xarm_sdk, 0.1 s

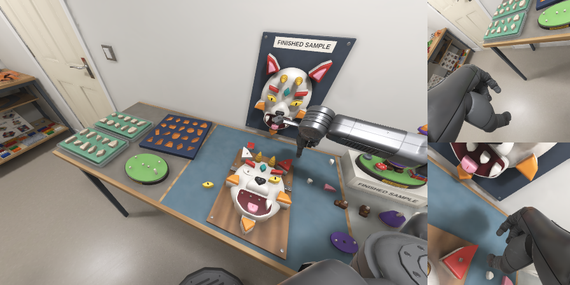R 368 -510 115, -11 -8 -99, 60 -80 0, 23, tips 15 20 125, 15 73 125, 6 44 74, -10 40 66, -22 39 60. L 272 418 225, 0 0 -100, -100 0 0, 24, tips 15 -20 124, 15 -74 125, 6 -44 74, -10 -40 66, -21 -39 59. Base. Camera 88 -30 550, 69 -27 -68, -35 -94 1
right.set_servo_cartesian([368.2, -510.4, 114.6, -180.0, 8.1, 37.2])
right.set_gripper_position(206)
right.move_thumb(14.6, 20.3, 124.5)
right.move_index(15.3, 73.4, 125.2)
right.move_middle(6.1, 43.6, 74.2)
right.move_ring(-10.0, 40.5, 66.1)
right.move_little(-21.8, 38.8, 59.8)
left.set_servo_cartesian([272.1, 417.9, 225.4, -179.9, 0.0, -90.0])
left.set_gripper_position(217)
left.move_thumb(14.9, -19.5, 124.2)
left.move_index(15.2, -74.3, 125.1)
left.move_middle(6.3, -43.7, 74.3)
left.move_ring(-10.0, -40.0, 66.0)
left.move_little(-21.4, -39.1, 59.4)
base.move(0.0, 0.0, 0.0)

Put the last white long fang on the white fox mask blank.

right.set_servo_cartesian([359.3, -581.7, 108.4, -180.2, 13.2, 38.7])
right.set_gripper_position(208)
right.move_thumb(14.8, 19.8, 123.7)
right.move_index(14.3, 73.1, 125.2)
right.move_middle(5.9, 43.8, 73.9)
right.move_ring(-10.1, 40.5, 65.6)
right.move_little(-21.5, 38.8, 60.0)
left.set_servo_cartesian([272.4, 418.0, 225.3, -179.9, -0.1, -90.0])
left.move_thumb(14.6, -19.5, 124.2)
left.move_index(15.6, -74.1, 125.2)
left.move_middle(6.3, -43.7, 75.0)
left.move_ring(-10.0, -40.0, 65.3)
left.move_little(-20.7, -38.6, 59.5)
